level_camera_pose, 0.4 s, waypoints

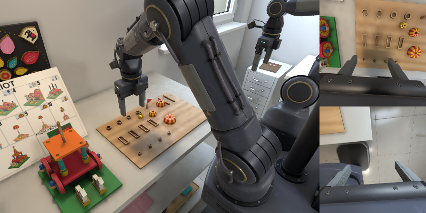R 443 338 829, 0 100 0, 71 0 71, 110. L -88 434 618, -1 100 0, 71 0 70, 76. Base. Camera 600, 1 57 82, 100 -3 0
R611584457500600500571500571110 L478608404499600500571500570076 B500500500

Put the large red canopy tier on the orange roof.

L502627425500600500572500569076
